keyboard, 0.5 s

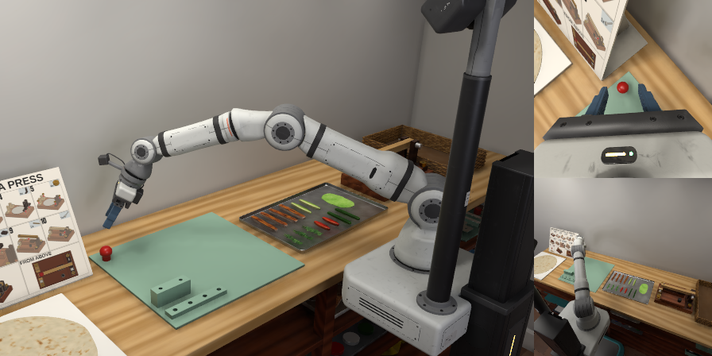R -398 756 1438, -49 87 -7, -14 1 99, 54. Base. Camera 890, 2 40 92, 100 -4 0

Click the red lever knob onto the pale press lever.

> a12 f44 s7 q1
